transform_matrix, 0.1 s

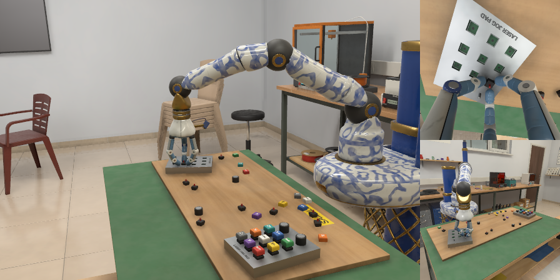R 622 -187 50, 1 -1 -100, 32 95 -1, 20, tips 0 -17 146, 16 10 145, -17 9 146. Base. Camera 892 1092 462, -27 -93 -25, -96 28 -4
matrix: -0.947 0.322 0.009 0.622 0.322 0.947 -0.011 -0.187 -0.012 -0.008 -1.000 0.050; gripper: 0.020; thumb: 0.000 -0.017 0.146; index: 0.016 0.010 0.145; middle: -0.017 0.009 0.146
base: 0.000 0.000 0.000

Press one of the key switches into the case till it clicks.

matrix: -0.947 0.322 0.008 0.622 0.322 0.947 -0.011 -0.187 -0.012 -0.008 -1.000 0.059; gripper: 0.023; thumb: 0.000 -0.018 0.146; index: 0.017 0.011 0.145; middle: -0.018 0.010 0.146
